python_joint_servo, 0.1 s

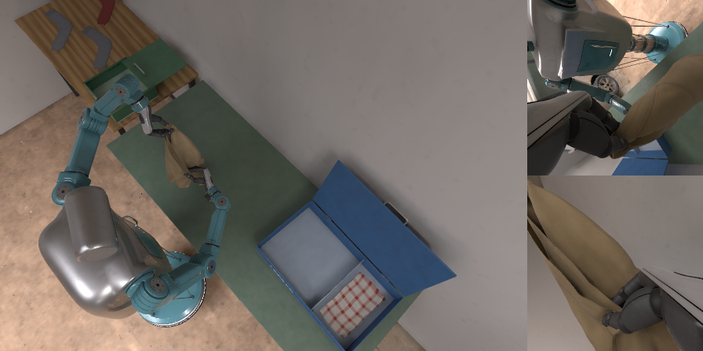R joints 38 3 -40 65 113 -51 -7, 446 129 348, -53 84 -9, 83 54 14, 0, tips 15 37 125, 21 51 126, 5 50 125. L joints 96 42 -46 87 116 -103 -111, 457 184 643, 63 -44 -64, 77 49 41, 0, tips 15 -37 125, 22 -49 125, 4 -46 125. Torso joints 480. Base. Camera 186 -545 1827, 31 26 -91, 72 -69 4
right.servo_j([0.659, 0.056, -0.703, 1.142, 1.980, -0.892, -0.116])
right.gripper.move(0.000)
right.move_thumb(0.015, 0.037, 0.125)
right.move_index(0.021, 0.051, 0.126)
right.move_middle(0.005, 0.050, 0.125)
left.servo_j([1.671, 0.735, -0.796, 1.523, 2.028, -1.792, -1.940])
left.gripper.move(0.000)
left.move_thumb(0.015, -0.037, 0.125)
left.move_index(0.022, -0.049, 0.125)
left.move_middle(0.004, -0.046, 0.125)
torso.move(0.480)
base.move(0.000, 0.000, 0.000)

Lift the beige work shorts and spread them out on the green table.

right.servo_j([0.658, 0.065, -0.706, 1.160, 1.973, -0.883, -0.103])
right.move_thumb(0.019, 0.071, 0.109)
right.move_index(0.019, 0.028, 0.115)
right.move_middle(0.005, 0.040, 0.119)
left.servo_j([1.674, 0.737, -0.798, 1.524, 2.026, -1.791, -1.928])
left.move_thumb(0.019, -0.072, 0.108)
left.move_index(0.018, -0.028, 0.115)
left.move_middle(0.005, -0.036, 0.119)
